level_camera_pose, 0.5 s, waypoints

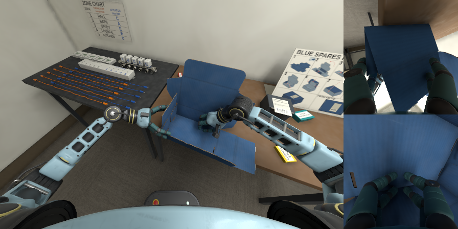R 163 500 319, -34 91 25, -89 -40 24, 11, tips 19 -14 131, 19 14 131, -19 14 132, -19 -14 131. L -23 432 305, 93 36 11, 0 -32 95, 112, tips 18 66 131, 19 -73 128, -19 -62 133, -19 66 132. Base. Head 0 52. Camera 1346, 0 78 62, 100 0 0
R541625330466591525411460524011t500500500i500500500m500500500r500500500 L494608326593536511500468595112t500500500i500500500m500500500r500500500 B500500500 E500500

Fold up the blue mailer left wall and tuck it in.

R541627330466591525411461524029t501482504 L497611328577563498520478595107i500516506m500490496r500499500
